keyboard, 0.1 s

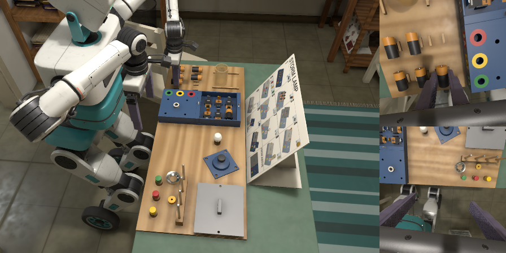R -156 766 712, 0 100 0, -19 0 -98, 128. L -75 997 1104, 0 100 0, -12 0 -99, 25. Base. Camera 1049, -1 77 64, 100 2 0

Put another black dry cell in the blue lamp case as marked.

L> d13 r16 s15 e7 x8
